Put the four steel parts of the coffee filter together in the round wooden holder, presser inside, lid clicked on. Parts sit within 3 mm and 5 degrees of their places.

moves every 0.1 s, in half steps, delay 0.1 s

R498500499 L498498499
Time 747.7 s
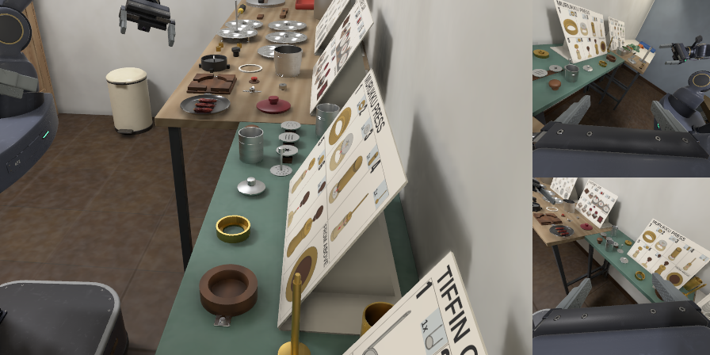C530 R404570443579544542559463428110e304497450 L426581563517534408411466471110e365505594

B503497496
B512488484
B523477470
B531468458
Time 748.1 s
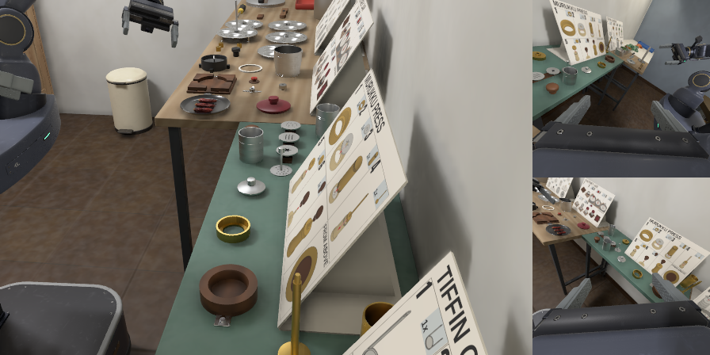C530 R405570435581544538555462426110e307497445 L432581553513534407409466475110e374505587

B536462450
B538460447
B536462450
B532467457
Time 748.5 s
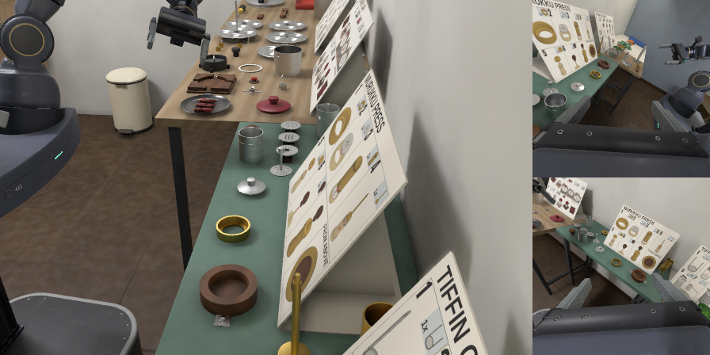C530 R410570405586544526544463418110e313497431 L454581518499534406407466489110e401505561

B523477469
B512488484
hold
hold
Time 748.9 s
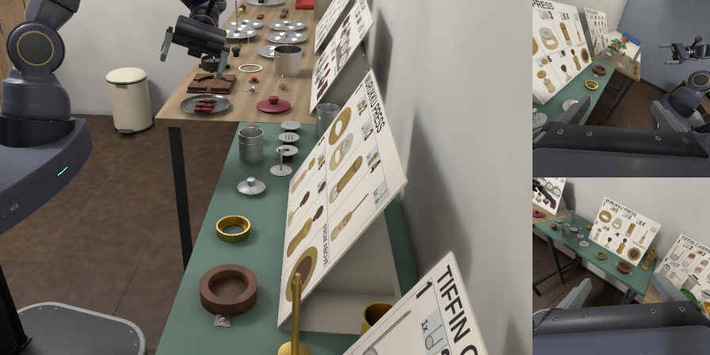C530 R409570394587544521539463416110e314497426 L461581504493534406406466494110e410505550

hold
hold
hold
hold
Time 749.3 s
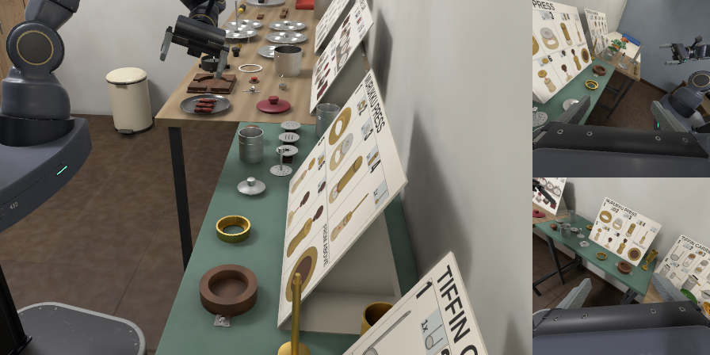C530 R410570394587544521539463416110e315497426 L461581504493534406406466494110e410505550

hold
L504508502505508491474
L510518503512518481500
L514526503519530472500
L516530504523536465500
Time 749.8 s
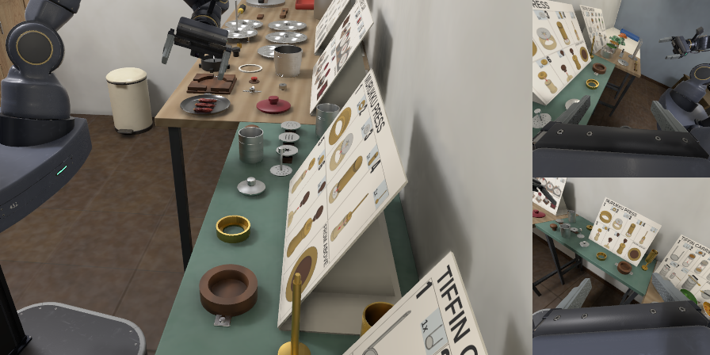C530 R410570394587544521539463416110e315497426 L462584505488540409403475501110e413506550

L517530507526538464500
L518530509527540462500
L516530508525540461500
L518530509526540459500
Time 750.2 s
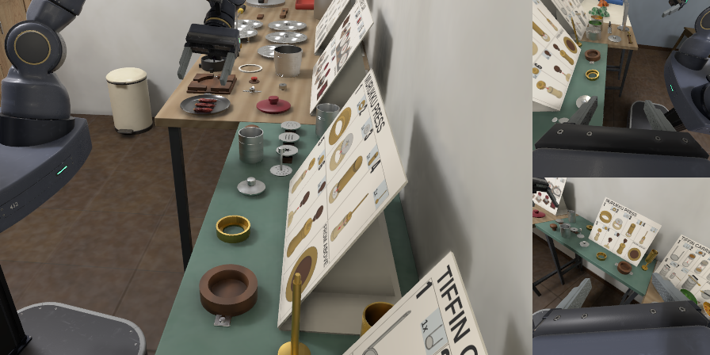C530 R410570394587544521539463416110e315497426 L466590507478561424404499527084e417508548

L518528509528540460500
L519526508527540462500
L519526508528540460500
L520526508528540460500
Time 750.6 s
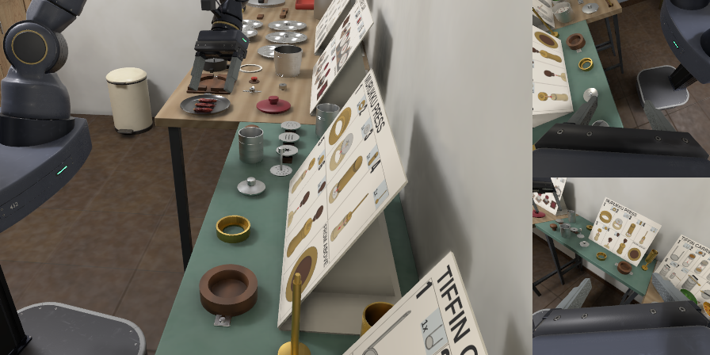C530 R410570394587544521539463416110e315497426 L470596508478578442417516553084e418507545

L519524510525540461500
L522524509525540461500
L524524510528540460500
L524522510528538460500
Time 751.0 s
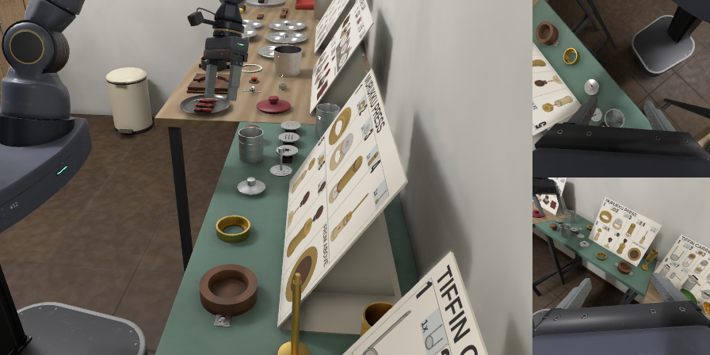C530 R410570394587544521539463416110e315497426 L476603511491594467447524582084e416504542

L525524509525538461500
L528524508525540461500
L529524509527540462500
L529526509528540460500
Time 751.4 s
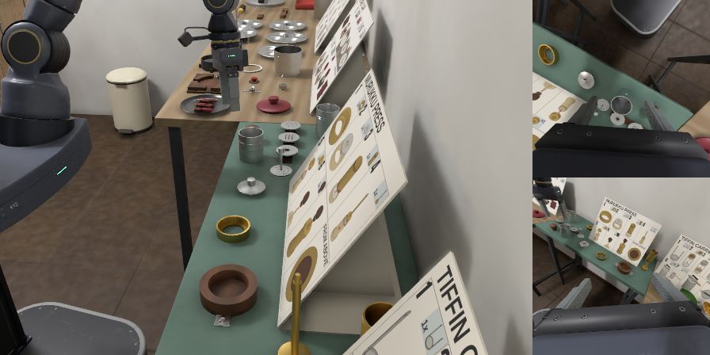C530 R410570394587544521539463416110e315497426 L481607512509598483476519595084e415503540

L530528507524536463500
L531530505522534466500
L526532502514522478500
L518532500506510489500
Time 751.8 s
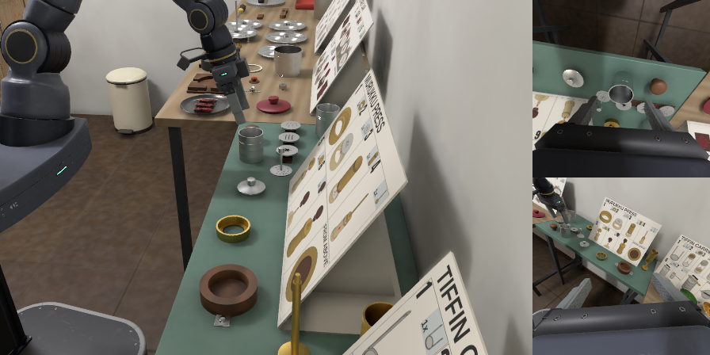C530 R410570394587544521539463416110e315497426 L489615514534594495510501600084e419504535

L508520502
hold
hold
hold
hold
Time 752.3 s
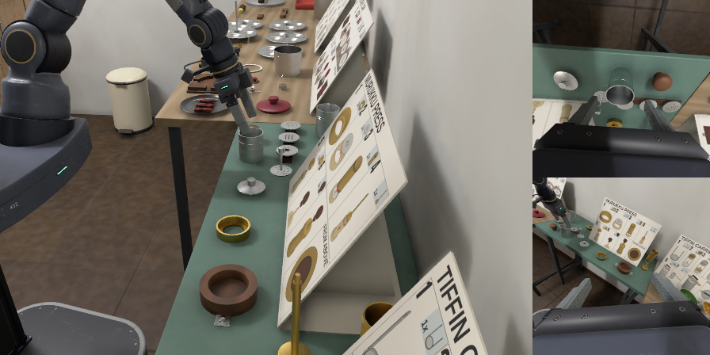C530 R410570394587544521539463416110e315497426 L491618514536593496512500599084e421505534

hold
L497498501
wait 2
L503510495
L508524493
L511536492
L511540497
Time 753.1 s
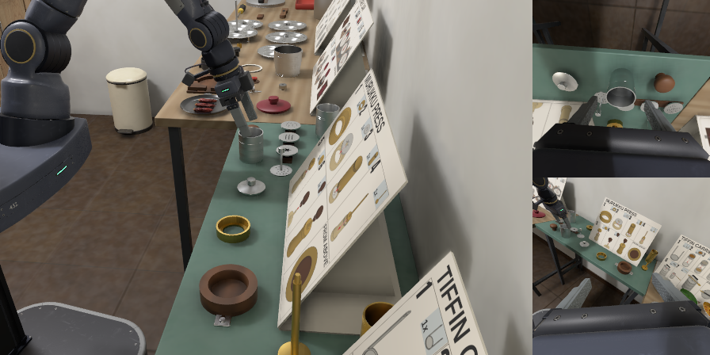C530 R410570394587544521539463416110e315497426 L492622513536593496512500599084e425507532

L507534499
L504524500500500500500
L503514499
L502508501500500500460
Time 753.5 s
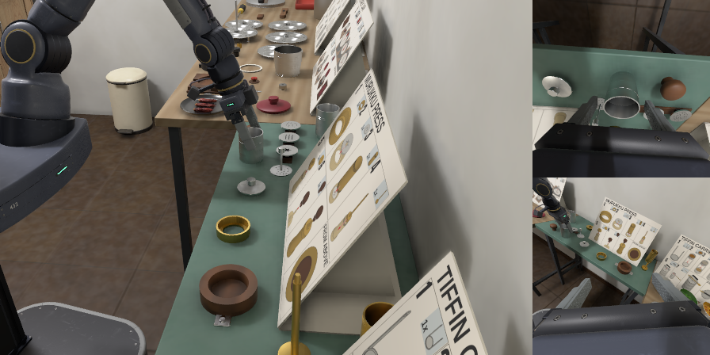C530 R410570394587544521539463416110e315497426 L494628512536593496512500599084e429510530

L500502500500500500460
L499500502500500500460
hold
L498498499500500500460
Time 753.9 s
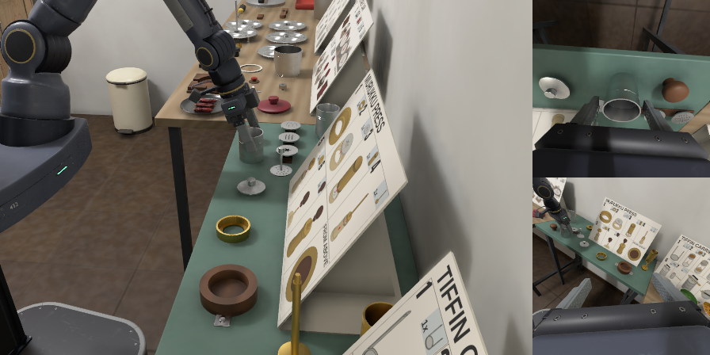C530 R410570394587544521539463416110e315497426 L494630513536593496512500599064e430511530

L498498499500500500460
L498498499500500500490
L497498501500500500490
L497498501500500500490
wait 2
L497476496
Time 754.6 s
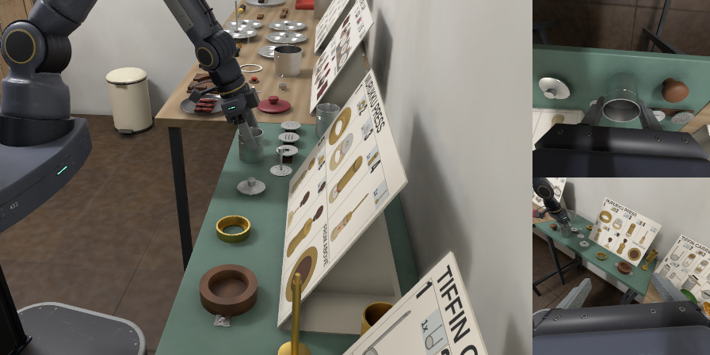C530 R410570394587544521539463416110e315497426 L494630513536593496512500599057e430511530

L498450487
L497432462500504500500
L497426437500510500500
L496434417500514500500
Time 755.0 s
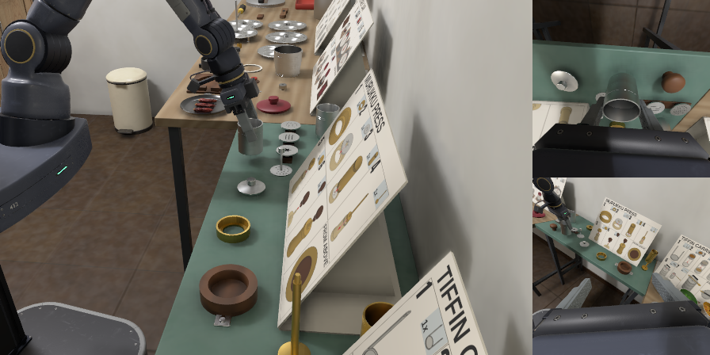C530 R410570394587544521539463416110e315497426 L494619507536593495514500599057e424506530

L496448405500514500500
L495466393500516500500
L494480391500516500500e514504464
L496492392500516500500
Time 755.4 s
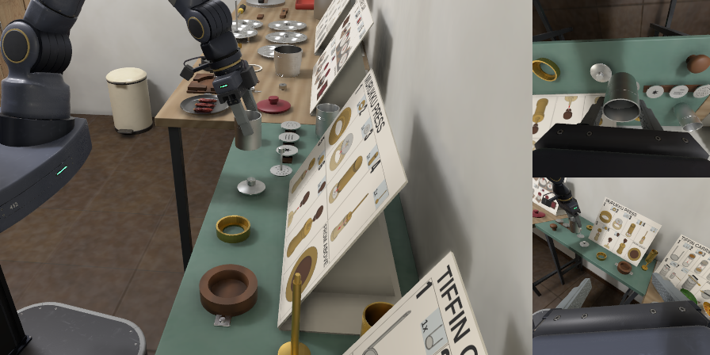C530 R410570394587544521539463416110e315497426 L493610489535593492524500597057e422504525

L494498391498518499500
L494500391498518499500
L494500391500516500500
L492500390500516500500
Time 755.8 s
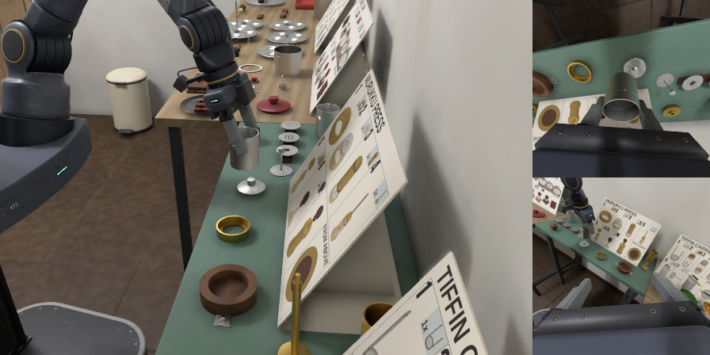C530 R410570394587544521539463416110e315497426 L492609465533593487536500593057e427507516

L493500393498516499500
L492500390498518499500
L493498388500518500500
L494498391500516500500
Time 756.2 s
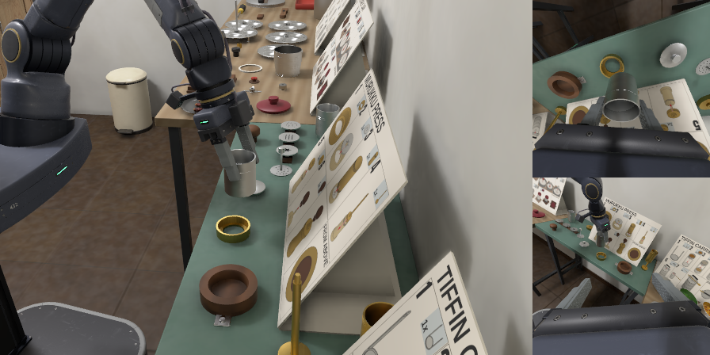C530 R410570394587544521539463416110e315497426 L491610441531593483547500588057e432512502

L495500393498516499500
L494502391498516499500
L495504393500516500500
L493510397500516500500
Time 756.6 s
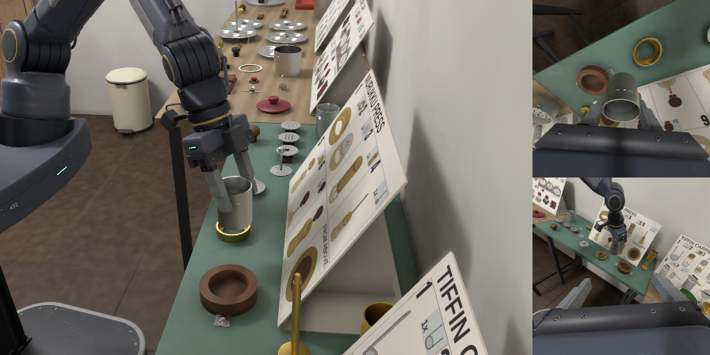C530 R410570394587544521539463416110e315497426 L490610417529594480557500582057e435520488

L494516409498514499500
L496522435
L498524465e509534475
L499516488e506518492
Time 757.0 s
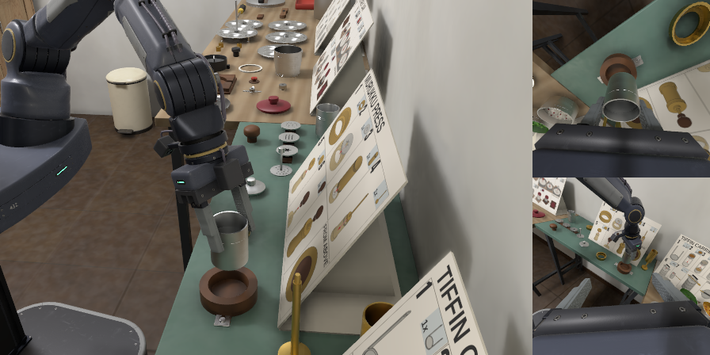C530 R410570394587544521539463416110e315497426 L489614397527594477565500576057e437531475

hold
L498498504500502500500
hold
hold
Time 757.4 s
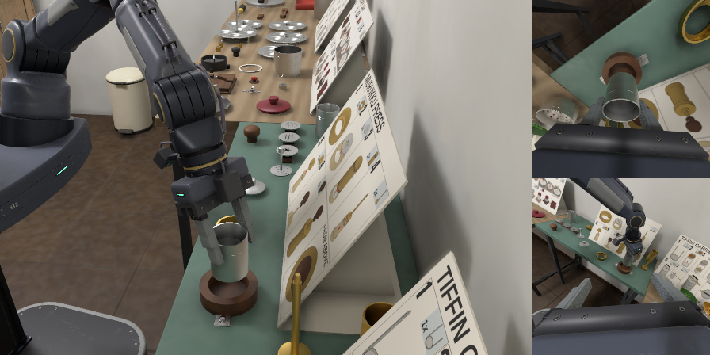C530 R410570394587544521539463416110e315497426 L489616396527594477565500576057e438534474

hold
hold
hold
L500496504
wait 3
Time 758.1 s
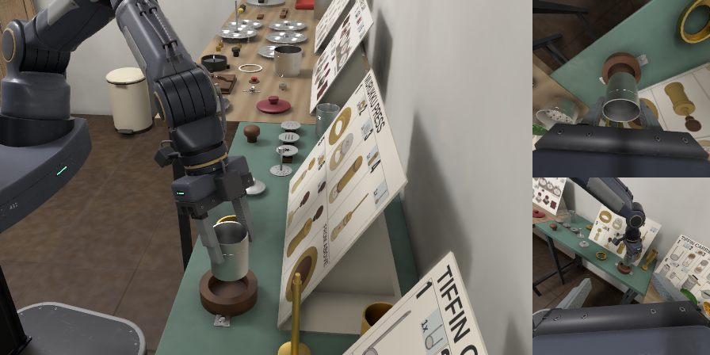C530 R410570394587544521539463416110e315497426 L489616396527594477565500576057e438533474

L496508500
L492518498499500497500
L494526499
L495528502
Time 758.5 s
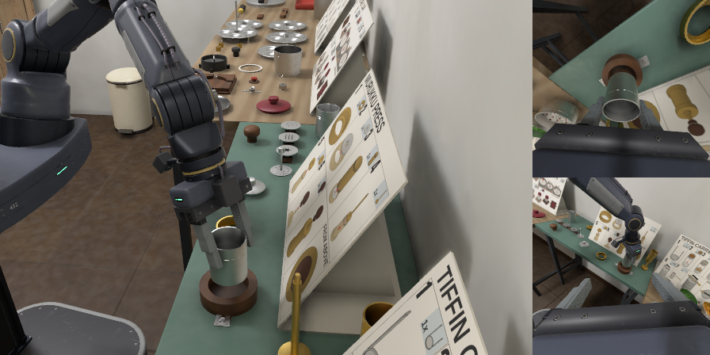C530 R410570394587544521539463416110e315497426 L489620395528593477565500576057e438534473

L498530504
L499526502
L499522502
L499518502
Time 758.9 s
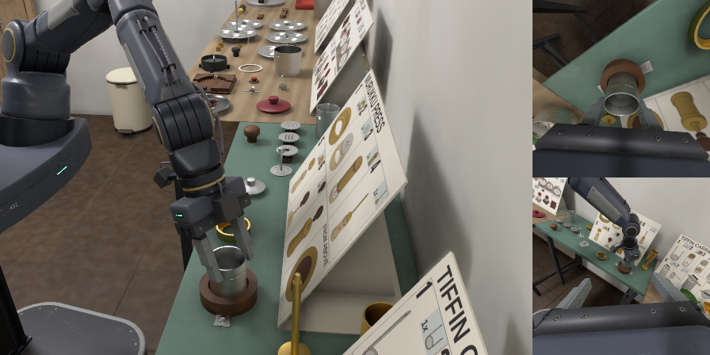C530 R410570394587544521539463416110e315497426 L488625395528593476565500576056e438536472

L498514504
L498518504
hold
hold
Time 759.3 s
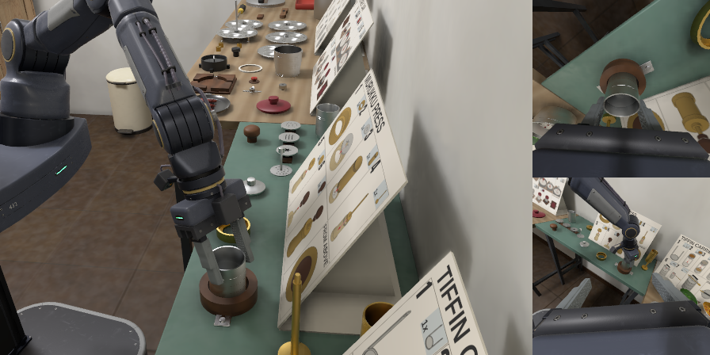C530 R409570394587544521539463416110e315496425 L489626395528593476565500576056e439537471

hold
hold
hold
L499498502503500504500
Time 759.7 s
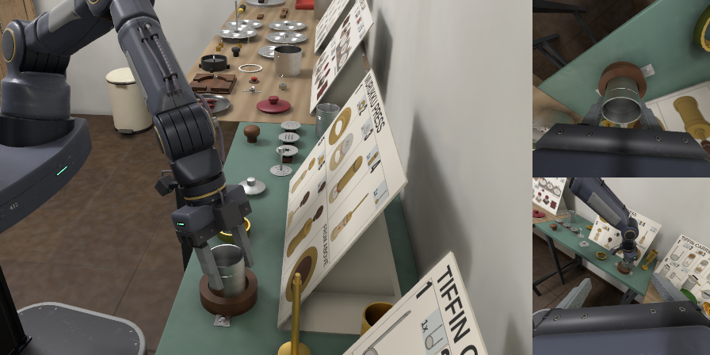C530 R410570394587544521539463416110e315497426 L489628396528593477565500576056e439538471

L500500500505500507500
L502502501507500508500
L501502503505500507500
L499502502
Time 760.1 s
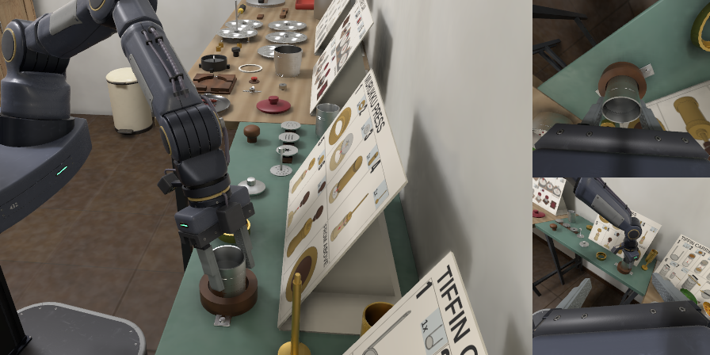C530 R410570394587544521539463416110e315497426 L489629395523595480565500576056e440541470

hold
hold
L499502502501500503525
hold
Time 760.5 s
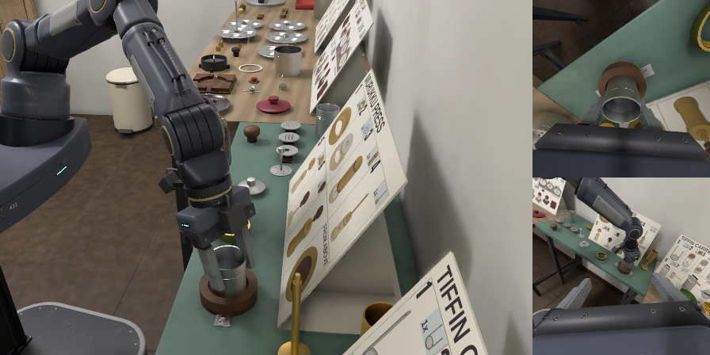C530 R410570394587544521539463416110e315497426 L489629395522596481565500576056e440542469

L497502501500500500500
hold
hold
hold
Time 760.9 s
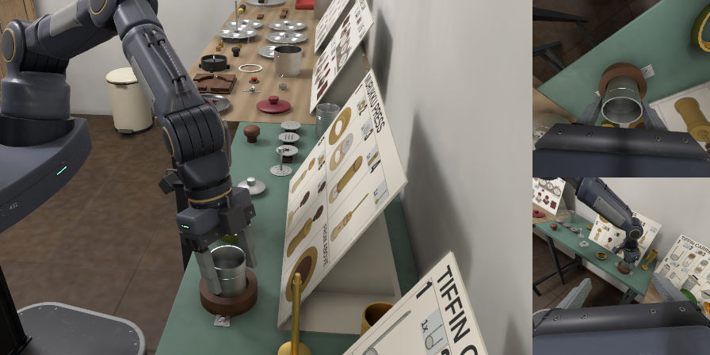C530 R410571394587544521539463416110e315497426 L489629395522596481565500576081e440543469

hold
hold
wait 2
L498472504500500500503
L497448510
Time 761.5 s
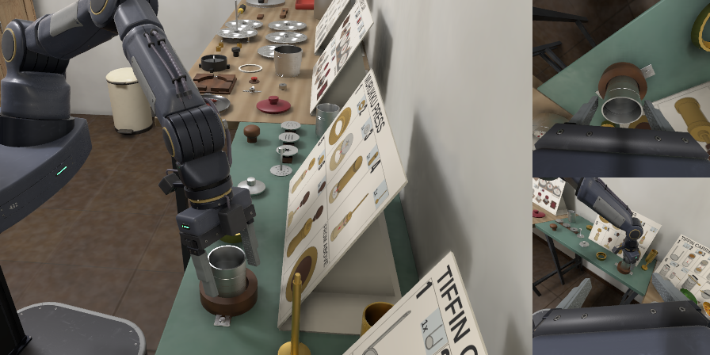C530 R410570394587544521539463416110e315497426 L489627395522596481565500576081e440542470

L499432524498496499500
L505434546498492499500
L517448575501488498500
L528466598501484498500
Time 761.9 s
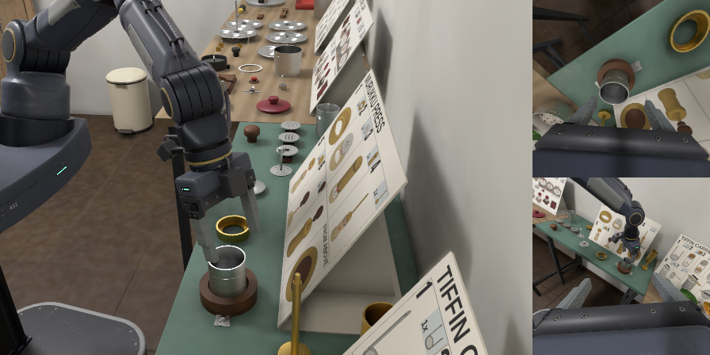C530 R410570394587544521539463416110e315497426 L491614405524595482561500579084e438530478

L534482608499482497500
L536488612499482497500
L535492611499482497500e506472571
L535494611499482497500e505478568
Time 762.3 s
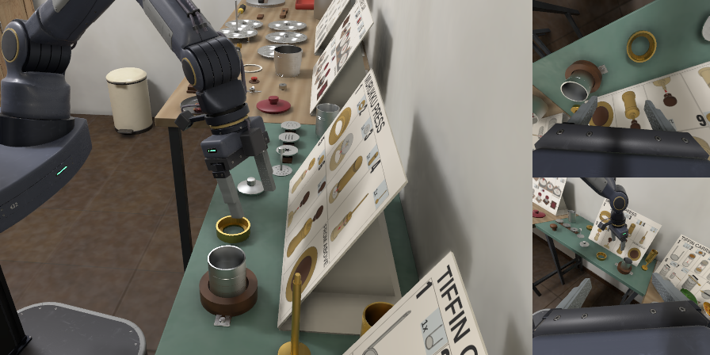C530 R410570394587544521539463416110e315497426 L497612425527595484552499586084e439523489

L536496609499484497500
L537496610501484498500
L536496607500484500500
L536498612499484497500
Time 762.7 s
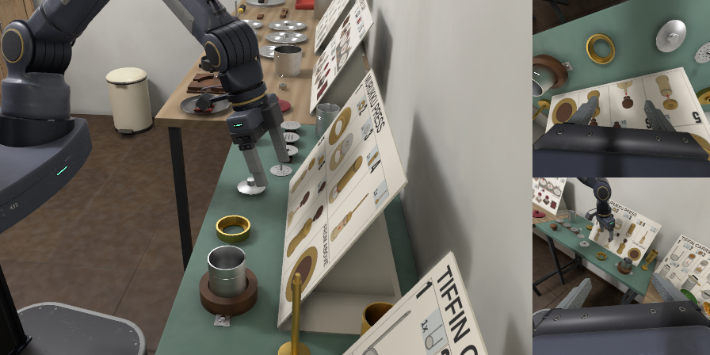C530 R410570394587544521539463416110e315497426 L507611451531594488539499592084e439518506

L536498612499484497500
L532498607499484497500
L535498611499484497500
L536496609499484497500
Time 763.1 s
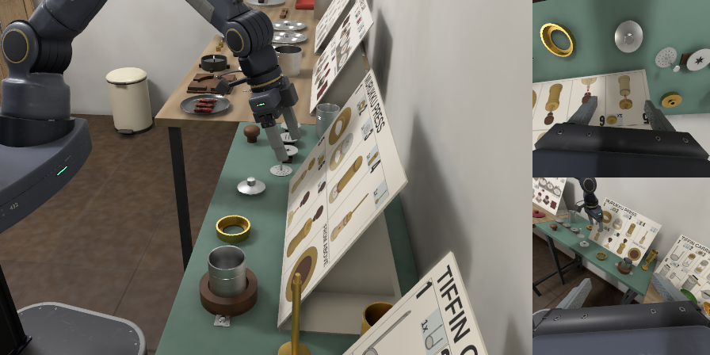C530 R410570394587544521539463416110e315497426 L514611475534594491528499596084e438516518

L536496609501484498500
L536498609501482498500
L536500609499482497500
L536498609499484497500
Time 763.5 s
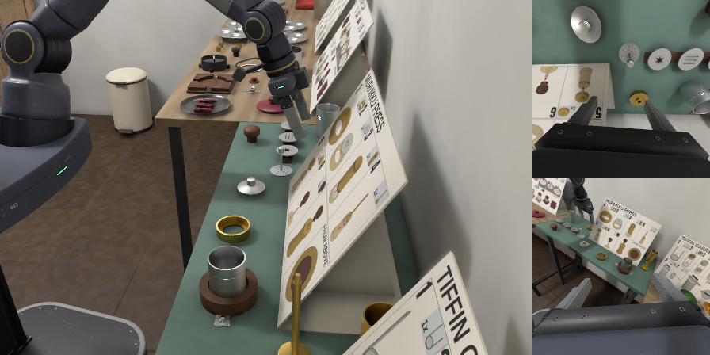C530 R410570394587544521539463416110e315497426 L522611495536593494517499599084e438517525

L535498611499484497500
L535500611500484496500
L535502606500484496500
L535502606499482497500e510528541
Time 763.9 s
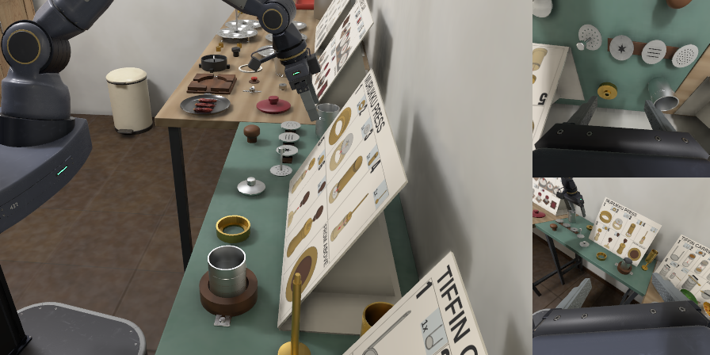C530 R410570394587544521539463416110e315497426 L530611519538592498505500600084e439520533

L532506603499482497500
L528510594499486497500
L524516567501492498500
L516520538
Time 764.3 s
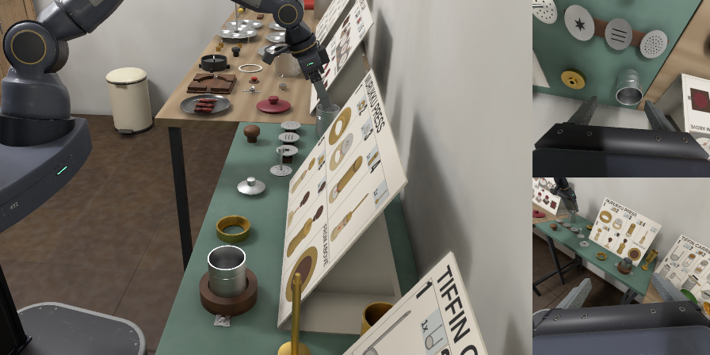C530 R410570394587544521539463416110e315497426 L537614541540592502493500600084e442528542

L508514515
hold
hold
hold
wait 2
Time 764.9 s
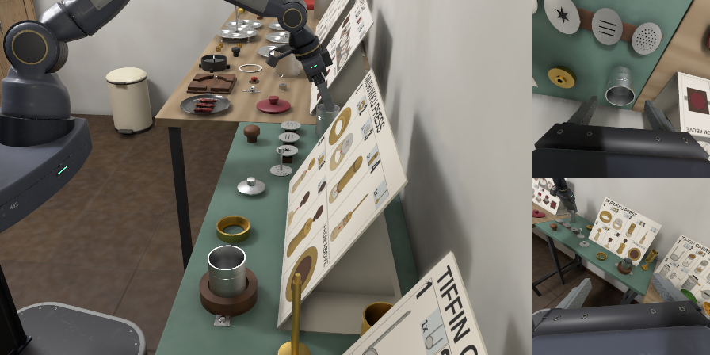C530 R410570394587544521539463416110e315497426 L539616543540592503493500600084e443530543

hold
L497496496
hold
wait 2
L504512497
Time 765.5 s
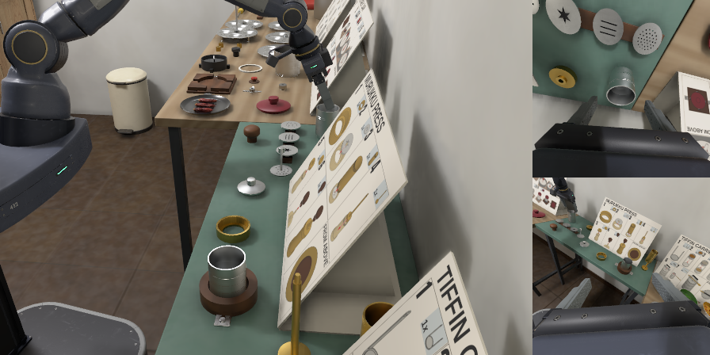C530 R410570394587544521539463416110e315497426 L538615543540592503493500600084e443530543

L508524497
L510536498
L511536501
L509532500
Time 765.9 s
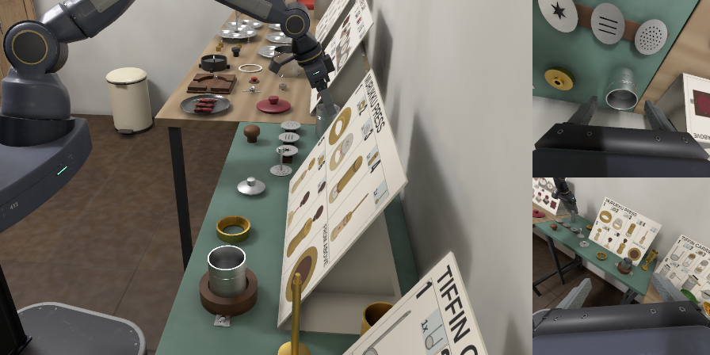C530 R410570394587544521539463416110e315497426 L540620543540592503493500600084e445534542

L504522500
L502512501
L500506500500500500460
L500502500498500499460
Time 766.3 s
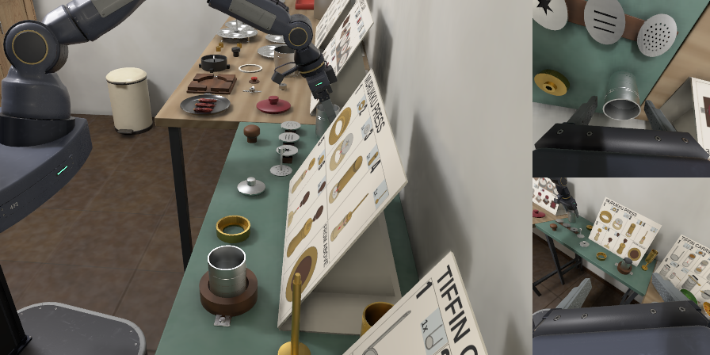C530 R410570394587544521539463416110e315497426 L542626543540592503493500600084e448538542

L500500500500500500460
hold
hold
L496498498
